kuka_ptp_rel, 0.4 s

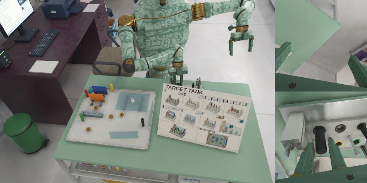R joints 80 13 -85 111 97 -127 144, 443 -6 78, 37 -5 -93, 11 99 -1, 27. L joints 135 85 -110 127 119 -102 74, 428 378 231, 38 0 -92, 0 100 0, 110. Torso joints 307. Base. Camera 1342 -380 1056, -68 9 -73, 21 97 -8

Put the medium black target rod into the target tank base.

R: PTP_REL {A1 1.25, A2 0.24, A3 0.25, A4 0.57, A5 1.61, A6 -0.21, A7 0.54}
R: GRIP(26.7)
